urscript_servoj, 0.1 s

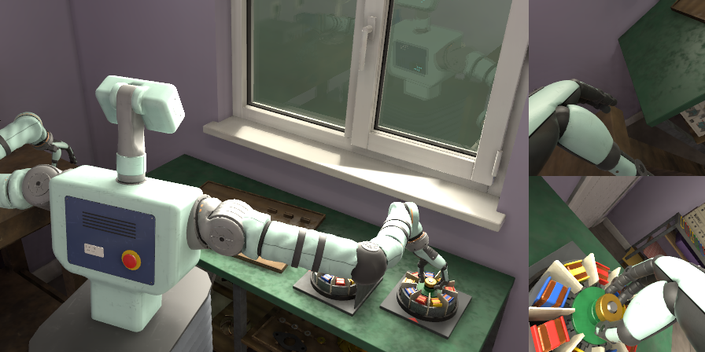R joints 7 83 -3 83 82 -110 138, 373 -686 840, -1 0 -100, -25 -97 0, 28, tips 10 19 104, 21 60 106, 4 59 105. L joints -33 75 55 128 104 -82 43, 356 457 970, 0 0 -100, -100 0 0, 81, tips 13 10 103, 18 -89 104, 3 -90 105. Torso joints 192. Base. Camera -833 -640 1782, 82 29 -49, 34 -94 1
servoj([0.1208, 1.4457, -0.0463, 1.4496, 1.4349, -1.9129, 2.4036]) # right
rq_move(167) # right
set_thumb([0.010, 0.019, 0.104]) # right
set_index([0.021, 0.060, 0.106]) # right
set_middle([0.004, 0.059, 0.105]) # right
servoj([-0.5735, 1.3082, 0.9569, 2.2355, 1.8100, -1.4306, 0.7527]) # left
rq_move(0) # left
set_thumb([0.013, 0.010, 0.103]) # left
set_index([0.018, -0.089, 0.104]) # left
set_middle([0.003, -0.090, 0.105]) # left
set_torso([0.192])
set_base([0.000, 0.000, 0.0000])

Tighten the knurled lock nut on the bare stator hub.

servoj([-0.0175, 1.4636, 0.0499, 1.5115, 1.3517, -1.7309, 2.2016]) # right
rq_move(137) # right
set_thumb([0.012, 0.015, 0.104]) # right
set_index([0.020, 0.065, 0.106]) # right
set_middle([0.005, 0.065, 0.105]) # right
set_base([0.000, 0.000, -0.0001])
